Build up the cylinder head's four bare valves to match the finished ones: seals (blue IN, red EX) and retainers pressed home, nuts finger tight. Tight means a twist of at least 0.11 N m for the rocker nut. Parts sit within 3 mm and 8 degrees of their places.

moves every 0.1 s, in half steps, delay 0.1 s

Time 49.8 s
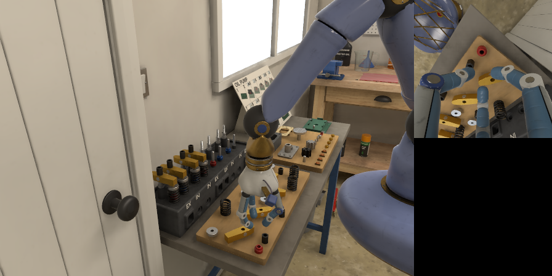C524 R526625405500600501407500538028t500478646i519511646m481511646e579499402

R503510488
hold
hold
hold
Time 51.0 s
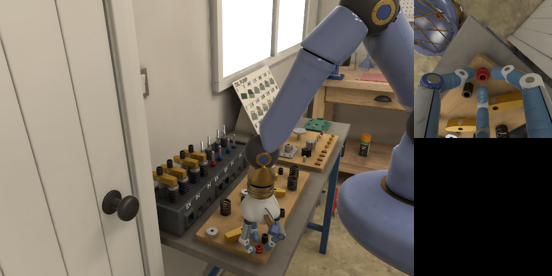C524 R527639402501600501407501537028t500478646i519511646m481511646e570507400

hold
R502502500
hold
Rt500500501i500501501
Rt500502501i499500501m502499501
Rt500504500i497498500m504498500
Rt500505500i496498500
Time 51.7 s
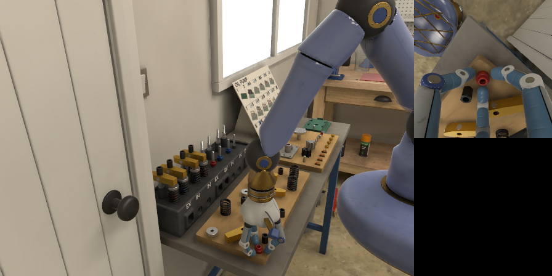C524 R527641401501600501407500536026t500479647i519511647m482510647e568508400

Ri496497500m504498500
Rt500507497i492495496m509495496
Rt500519490i477486485m524486485
Rt500527483i468482474m532481473
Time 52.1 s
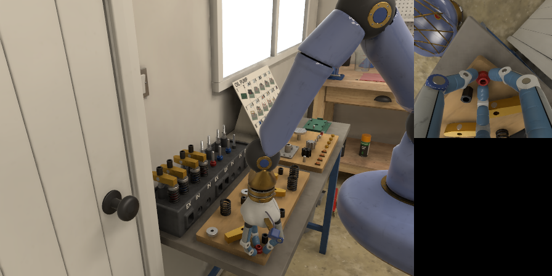C524 R527641401501600501407500536017t500484646i515509646m486508646e568508400

Rt500522488i475485482m525484481
Rt500516491i483489489m517488488
R500488502i484488490
R499474506t500517491m517487488
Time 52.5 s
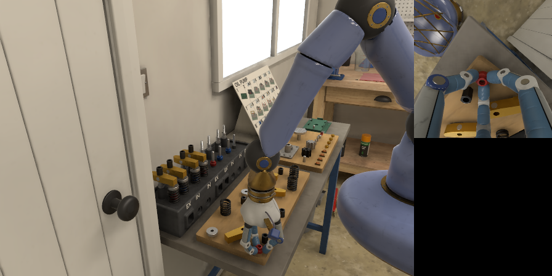C524 R527641401501600501407501537013t500484646i512508644m489508645e568508400

R499458528e523476509
R496450555i482488488
R495452581m516487489
R495458597
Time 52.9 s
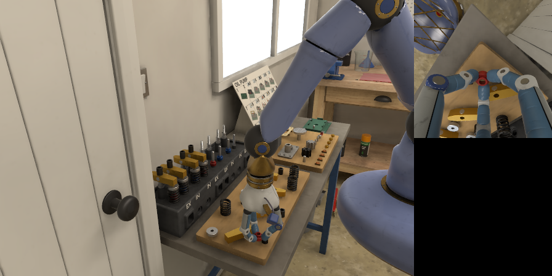C524 R527633407501600501407500537013t500484646i513508645m489508645e573503402

R494466605500502500500
R495470607t500517491i483488489m515487489
R495474609
R495476609
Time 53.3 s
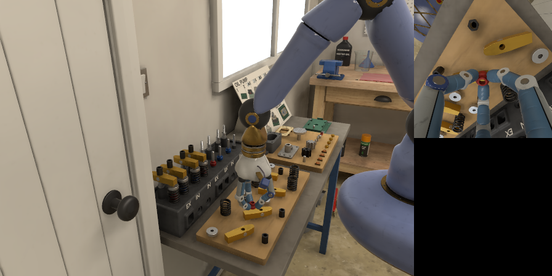C524 R526625429501600500407500537013t500484646i513507645m489507645e576500414

R495476607502502500500
R495476607
R495478607i484488490m514487490
R495478609
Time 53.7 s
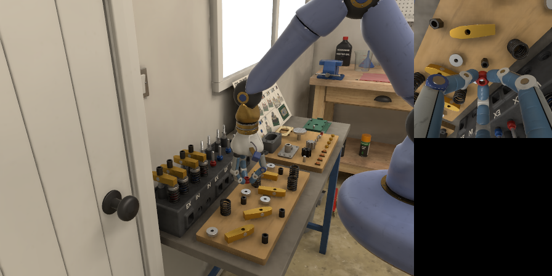C524 R525620452501600500407500538013t500484646i513507645m489507645e576501424

R495476607500502498500
R495476607
R495478607502502500500
R496478605t500516492i486488490m514487491
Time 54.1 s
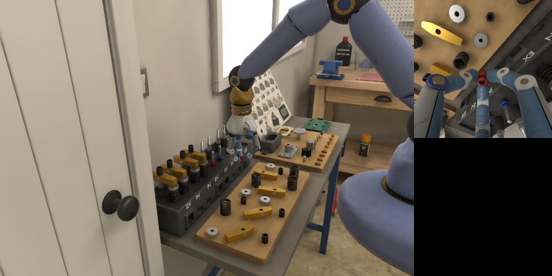C524 R524615475502600500408502539013t500484646i513507645m488507645e574504434

R496480599
R495482597m513488491
R495484593500502500500t500516492i487489492
R496486589t500515492i488490492m513489491
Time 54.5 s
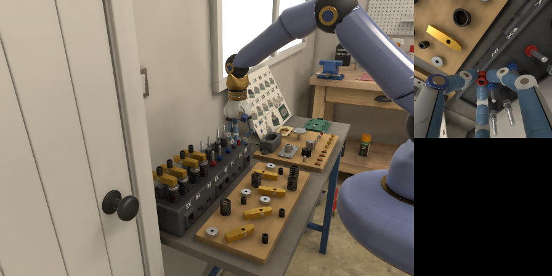C524 R523611496502600500408502539014t500484646i512507645m487506646e572510445

R495490581i489490493m512489492
R497494573502502502500t500514493i490490493
R498500555m511490492
R500506534
